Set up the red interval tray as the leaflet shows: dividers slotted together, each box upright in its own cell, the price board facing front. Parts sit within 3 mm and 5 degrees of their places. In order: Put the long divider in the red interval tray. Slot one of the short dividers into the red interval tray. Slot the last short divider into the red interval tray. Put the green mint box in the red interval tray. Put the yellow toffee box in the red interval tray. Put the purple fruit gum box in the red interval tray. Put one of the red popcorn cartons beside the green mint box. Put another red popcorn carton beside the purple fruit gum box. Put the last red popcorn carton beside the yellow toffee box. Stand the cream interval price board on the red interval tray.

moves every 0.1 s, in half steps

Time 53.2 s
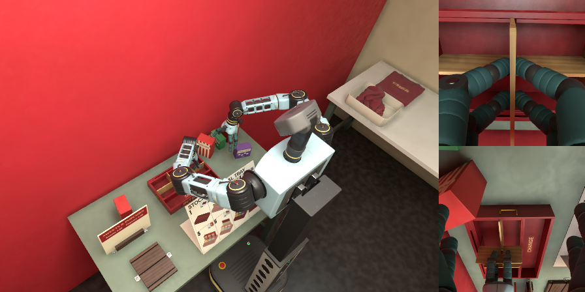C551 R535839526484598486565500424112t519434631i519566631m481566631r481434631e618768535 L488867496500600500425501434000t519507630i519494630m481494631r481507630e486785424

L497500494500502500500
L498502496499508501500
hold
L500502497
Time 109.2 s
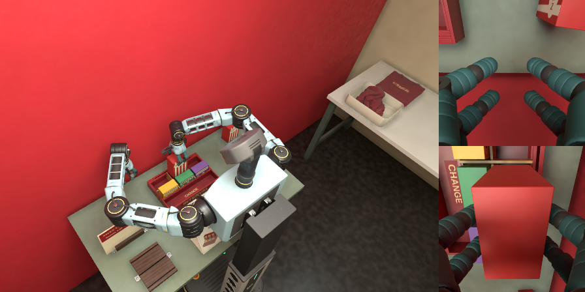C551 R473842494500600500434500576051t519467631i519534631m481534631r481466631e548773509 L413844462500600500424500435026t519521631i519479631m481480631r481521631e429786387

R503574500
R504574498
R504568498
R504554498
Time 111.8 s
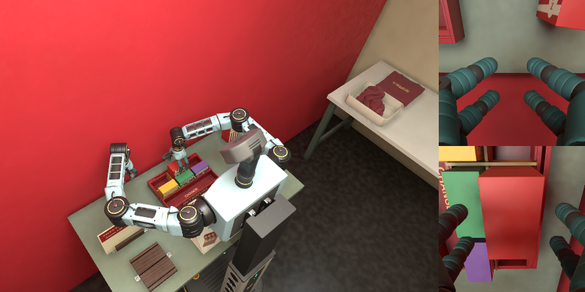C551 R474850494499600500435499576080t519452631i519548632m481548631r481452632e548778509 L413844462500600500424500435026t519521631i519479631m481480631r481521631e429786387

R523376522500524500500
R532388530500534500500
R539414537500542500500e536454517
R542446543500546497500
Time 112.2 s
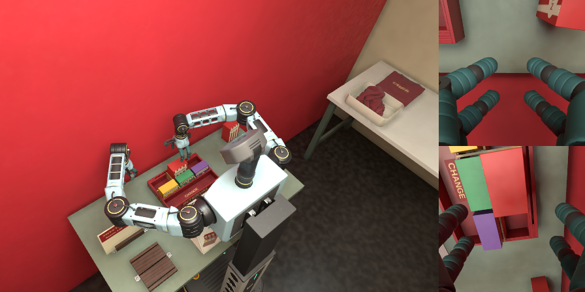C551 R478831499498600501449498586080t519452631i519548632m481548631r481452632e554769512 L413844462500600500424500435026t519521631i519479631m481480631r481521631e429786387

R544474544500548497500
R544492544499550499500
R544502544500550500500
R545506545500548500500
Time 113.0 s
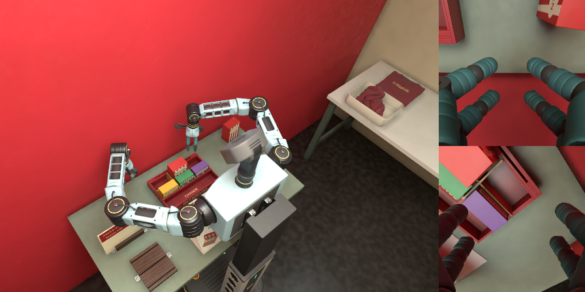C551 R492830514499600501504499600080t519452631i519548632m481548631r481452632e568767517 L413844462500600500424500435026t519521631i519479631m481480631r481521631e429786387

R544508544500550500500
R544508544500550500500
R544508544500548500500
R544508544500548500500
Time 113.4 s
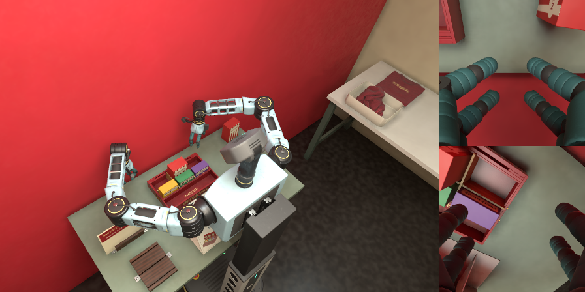C551 R499831521500600501532499595080t519452631i519548632m481548631r481452632e575768519 L413844462500600500424500435026t519521631i519479631m481480631r481521631e429786387

R544508544500548500500
R544508544501548499500
R542508543500548497500
R542508543500548500500e526498502
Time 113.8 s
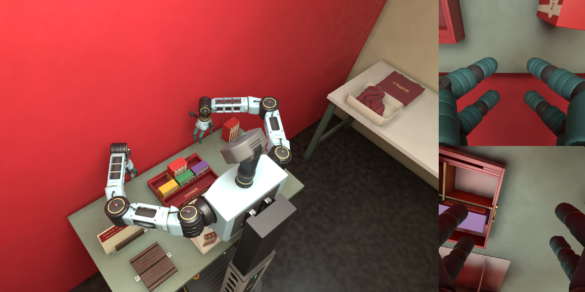C551 R505833528500600501554499584080t519452631i519548632m481548631r481452632e581768520 L413844462500600500424500435026t519521631i519479631m481480631r481521631e429786387

R542508543500550500500
R544506544500550500500
R544506544500550500500
R544508544500548500500
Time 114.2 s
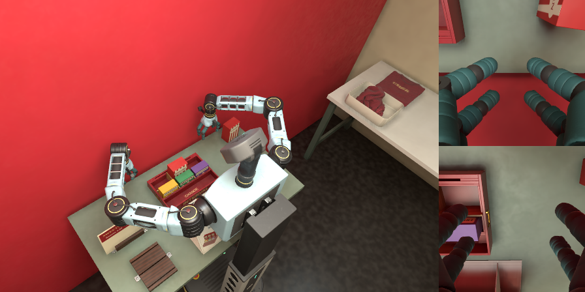C551 R513834537500600500578500562080t519452631i519548632m481548631r481452632e587768520 L413844462500600500424500435026t519521631i519479631m481480631r481521631e429786387

R544508544501548499500
R544508544501548499500
R542508543501548499500
R542508543500548500500
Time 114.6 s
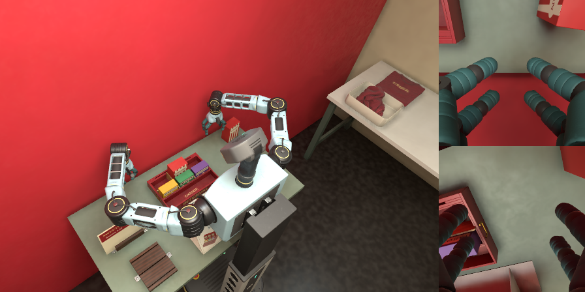C551 R520836545501600500593499538080t519452631i519548632m481548631r481452632e591769520 L413844462500600500424500435026t519521631i519479631m481480631r481521631e429786387

R542508543500548500500
R542508543500548500500
R542508543500548500500
R542508543501548499500
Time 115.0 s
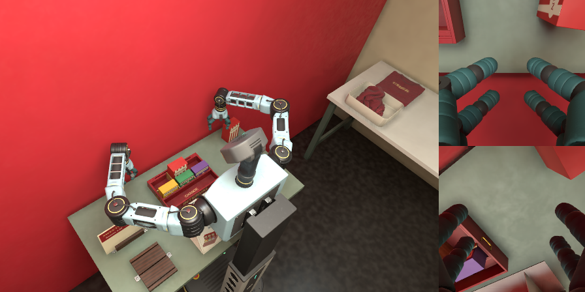C551 R526837552501600499599500511080t519452631i519548632m481548631r481452632e595771519 L413844462500600500424500435026t519521631i519479631m481480631r481521631e429786387

R542508543501550499500
R542506543501550499500
R542506543501548501500
R542506543501548501500
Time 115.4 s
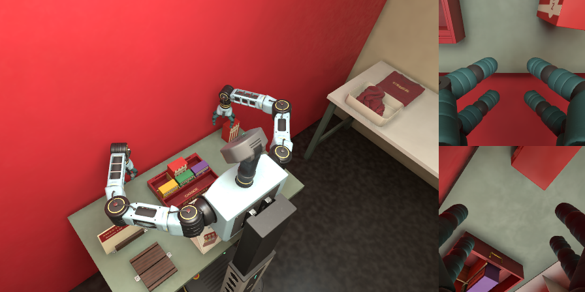C551 R533839560501600499598499482080t519452631i519548632m481548631r481452632e597771519 L413844462500600500424500435026t519521631i519479631m481480631r481521631e429786387

R542508543500548500500
R544508544501548499500
R544508544501548499500
R542506543501548499500
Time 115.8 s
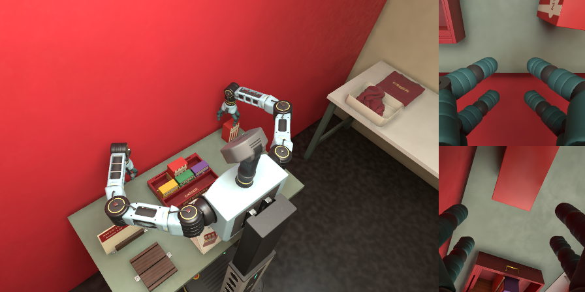C551 R540840567500600499589499455080t519452631i519548632m481548631r481452632e598773519 L413844462500600500424500435026t519521631i519479631m481480631r481521631e429786387

R539506540501548499500e493500499
R536506534501542499500e490498502
R529504527501534501500
R520502519501522501500
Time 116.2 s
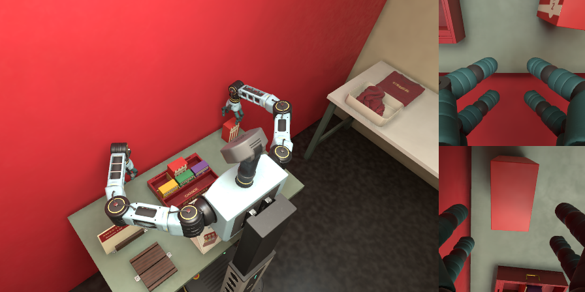C551 R546842574500600499575499434080t519452631i519548632m481548631r481452632e598773519 L413844463500600500424500435026t519521631i519479631m481480631r481521631e429786387

hold
R506500503501506499500
hold
hold
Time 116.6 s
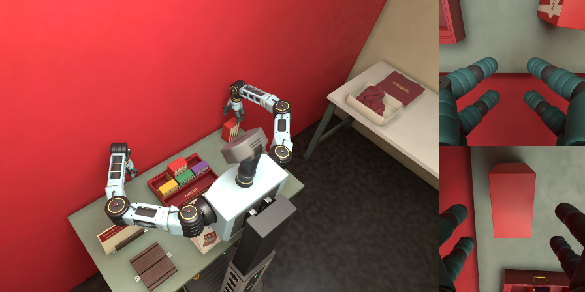C551 R548842576500600499572499430080t519452631i519548632m481548631r481452632e598773519 L413844462500600500424500435026t519521631i519479631m481480631r481521631e429786387

R500498497500500500500
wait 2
R501498496
hold
R501508496t500505500i500497500m500496500r500504500
R501526496
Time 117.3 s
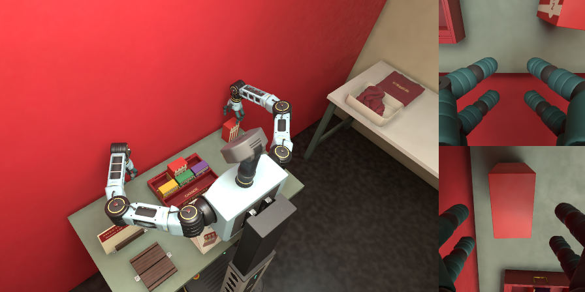C551 R548843575500600499571499430077t519454631i519547632m481546631r481453632e598773519 L413844462500600500424500435026t519521631i519479631m481480631r481521631e429786387

R500550494t500505500i500497500m500496500
R498574493501500501500t500504500i500496500m500496500r500504500
R498582493m500496500
R500574494i500496500r500504500
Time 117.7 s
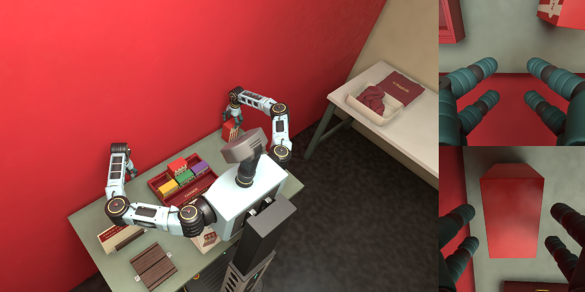C551 R547855575500600499571499430068t519459631i519543632m481542631r481457632e596777519 L413844463500600500424500435026t519521631i519479631m481480631r481521631e429786387

R501552496t500502500i500498500r500502500
R500528494t500506500i500493500m500493500r500507500
R501510496t500502500i500498500m500497500r500502500
Rt500499500m500501500r500500499
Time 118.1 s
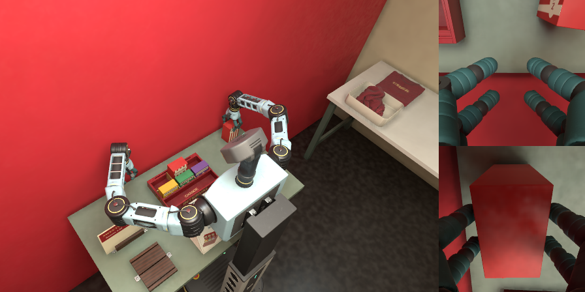C551 R547860575500600500571500430060t519462631i519539632m481538631r481462632e595780519 L413844462500600500424500435026t519521631i519479631m481480631r481521631e429786387

Rt500497500m500503500
hold
Rr500499500
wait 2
R498498496
hold
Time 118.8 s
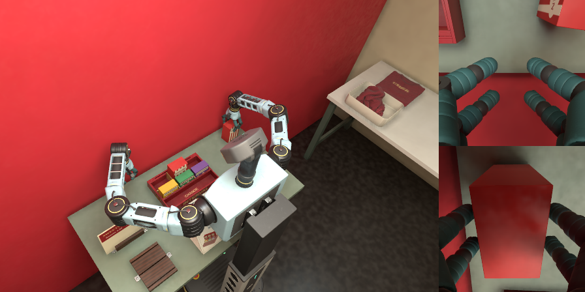C551 R547860575500600500571500430064t519460631i519540632m481540631r481459631e595780519 L413844462500600500424500435026t519521631i519479631m481480631r481521631e429786387

hold
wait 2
Rt500505500i500496500m500496500r500505500
hold
Rt500505500i500496500m500496500r500505500
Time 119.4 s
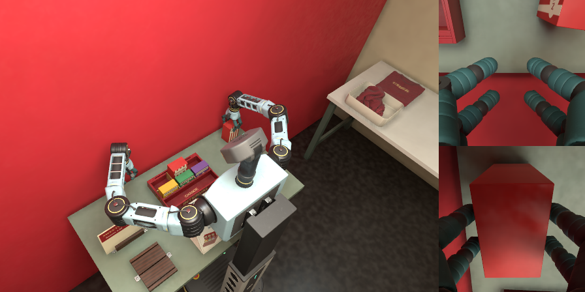C551 R547860575500600500571500430058t519463631i519538632m481538631r481462631e595780519 L413844462500600500424500435026t519521631i519479631m481480631r481521631e429786387

Rt500505500i500495500m500495500r500505500
Rt500505500i500495500m500495500r500505500
Rt500501500i500499500m500495500r500505500
Rt500501500i500498499m500498499r500502500
Rt500505499i500492498m500493498r500507499
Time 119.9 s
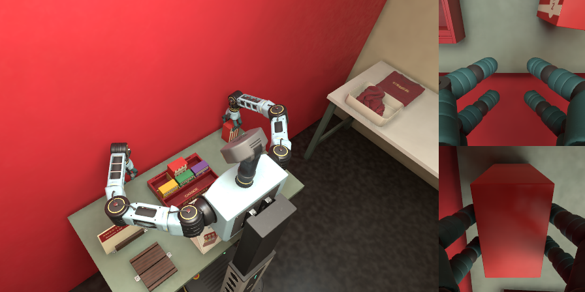C551 R547860575500600500571500430053t519466631i519535631m481535631r481466631e595780519 L413844462500600500424500435026t519521631i519479631m481480631r481521631e429786387

Rt500506499i500490498m500491499r500508499
hold
R498488493i500492499r500508499
R494474486
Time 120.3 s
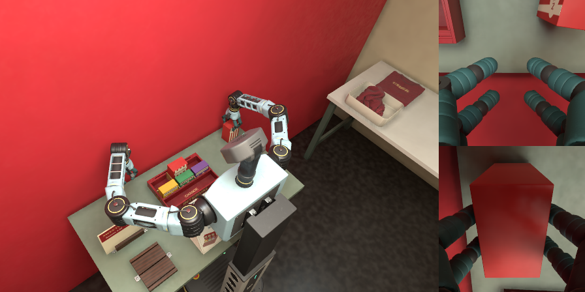C551 R547859574500600500571500430051t519467631i519534631m481534631r481466631e595780519 L413844463500600500424500435026t519521631i519479631m481480631r481521631e429786387

R478460468
R456452445
R437450424501502499500
R425452407500504500500
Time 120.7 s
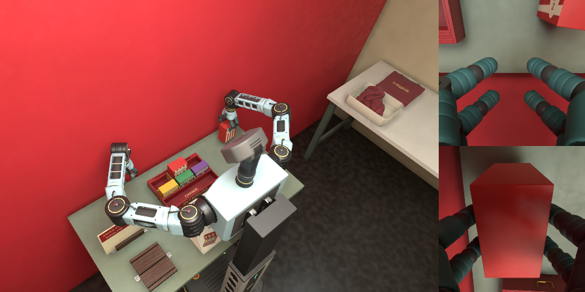C551 R540852566500600501571500429051t519467631i519534631m481534631r481467631e598776519 L414844462500600500424500435026t519521631i519479631m481480631r481521631e429786387

R418456398500504500500e483476503 Le502502504
R413460394500504500500e472474504
R410462391500504500500
R410466391497504500500
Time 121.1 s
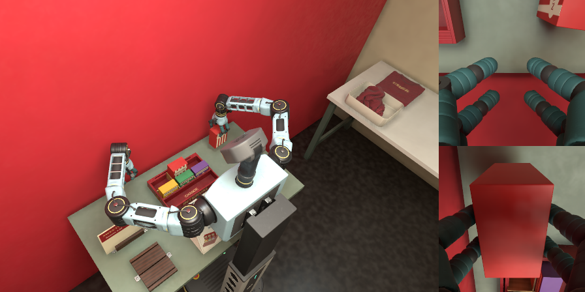C551 R527846551500600501569501428051t519467631i519534631m481534631r481467631e595772519 L413844462500600500424500435026t519521631i519479631m481480631r481521631e429786387

R410468391497504500500
R410468391497504500500
R410468391499504501500
R412468389500504500500
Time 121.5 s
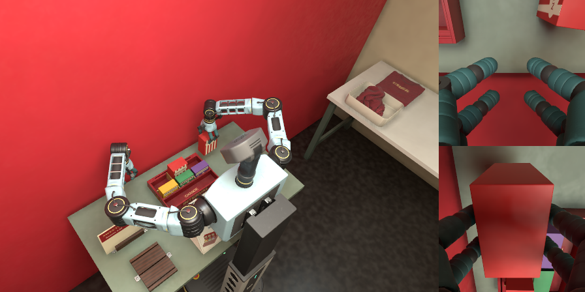C551 R510840531500600501567500426051t519467631i519534631m481534631r481467631e586770520 L413844462500600500424500435026t519521631i519479631m481480631r481521631e429786387

R413468394500504500500
R418470398
R429474412499504501500e427488487
R444480431e442486486
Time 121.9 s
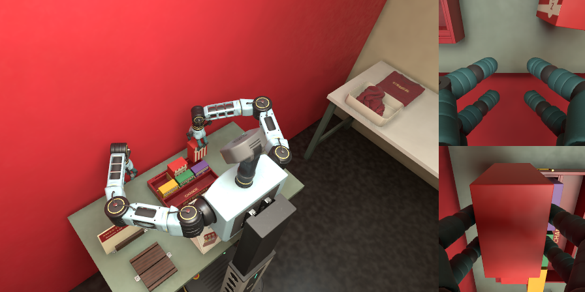C551 R496836514501600501565500424051t519467631i519534631m481534631r481467631e573768518 L413844462500600500424500435026t519521631i519479631m481480631r481521631e429786387

R465486453
hold
hold
hold
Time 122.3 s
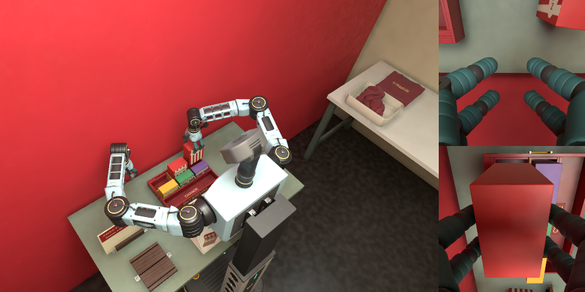C551 R493835510500600501565500424051t519467631i519534631m481534631r481467631e568766517 L413844462500600500424500435026t519521631i519479631m481480631r481521631e429786387

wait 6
R503500500
hold
hold
R503508500
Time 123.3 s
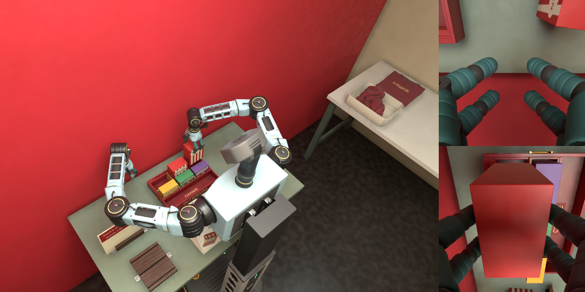C551 R493835510500600500565500424051t519467631i519534631m481534631r481467631e568766517 L413844462500600500424500435026t519521631i519479631m481480631r481521631e429786387

R504522501
R504540501499500501500
R504556498
R503568500
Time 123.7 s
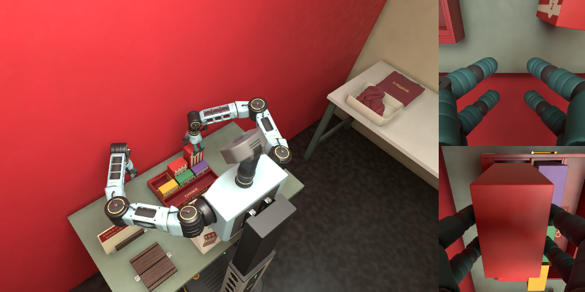C551 R493842511500600500565500424051t519467631i519534631m481534631r481467631e568769517 L413844462500600500424500435026t519521631i519479631m481480631r481521631e429786387

R504574498
R501574499
R503568497
R504554498
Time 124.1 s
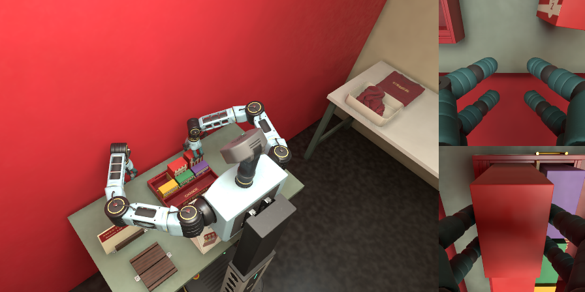C551 R493854511500600500565500424051t519467631i519534631m481534631r481467631e566775517 L413844462500600500424500435026t519521631i519479631m481480631r481521631e429786387

R504540498
R501522499
hold
hold
